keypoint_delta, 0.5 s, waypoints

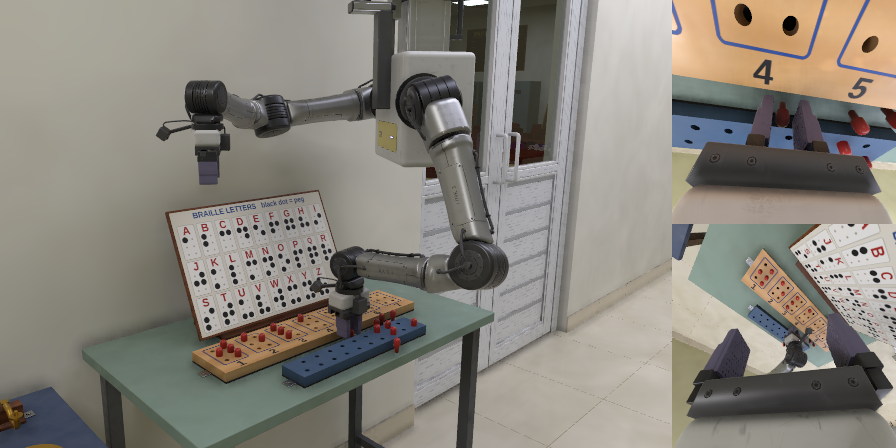R -284 184 1293, 0 100 0, -15 0 99, 94. L 35 573 1335, 0 100 0, 73 0 69, 26. Base. Camera 581, 0 22 98, 100 -1 0

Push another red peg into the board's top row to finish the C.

R500500500 L500500501481500482518500517 B500500500
